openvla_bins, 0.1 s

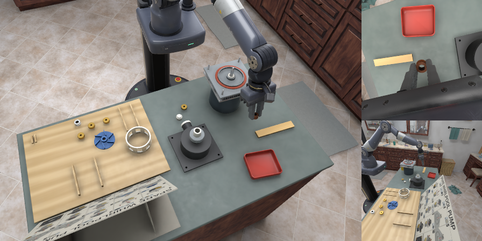R 264 -22 946, 9 73 68, -90 36 -26, 21. Base. Camera 1782, 3 -55 -83

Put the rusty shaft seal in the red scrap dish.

133 147 130 122 128 125 3 128 128 128
